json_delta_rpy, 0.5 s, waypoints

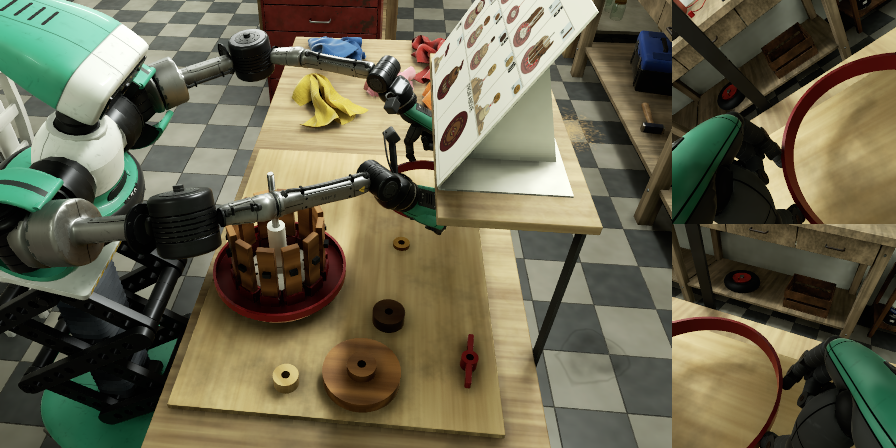R 743 49 78, -1 49 -87, 100 1 0, 28, tips 13 17 124, 15 77 125, 6 43 74, -10 40 66, -21 39 60. L 737 239 78, 0 -10 -100, -100 -3 1, 23, tips 13 -21 124, 15 -74 125, 6 -43 69, -10 -41 61, -22 -39 55. Base. Camera 658 -841 826, -9 75 -66, 99 11 -1

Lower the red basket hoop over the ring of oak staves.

{"right": {"position": {"x": -34.7, "y": -80.0, "z": 44.2}, "rotation": {"roll": 0.8, "pitch": 0.2, "yaw": 5.9}, "grip": 0.27, "thumb": {"thumb_x": 6.1, "thumb_y": 1.0, "thumb_z": 0.0}, "index": {"index_x": 2.1, "index_y": -2.3, "index_z": 0.0}, "middle": {"middle_x": 0.0, "middle_y": 0.1, "middle_z": 0.2}, "little": {"little_x": 0.3, "little_y": 0.1, "little_z": -0.5}}, "left": {"position": {"x": -49.4, "y": -89.8, "z": 44.5}, "rotation": {"roll": 0.0, "pitch": -0.1, "yaw": 5.2}, "grip": 0.26, "thumb": {"thumb_x": 3.1, "thumb_y": 1.3, "thumb_z": 0.6}, "index": {"index_x": 1.1, "index_y": 0.4, "index_z": 0.0}, "middle": {"middle_x": 0.0, "middle_y": 0.0, "middle_z": 1.9}, "ring": {"ring_x": 0.0, "ring_y": 0.2, "ring_z": 2.4}, "little": {"little_x": 0.9, "little_y": 0.0, "little_z": 2.2}}, "base": {"forward": 0.0, "left": -0.1, "turn_left": 0.0}}
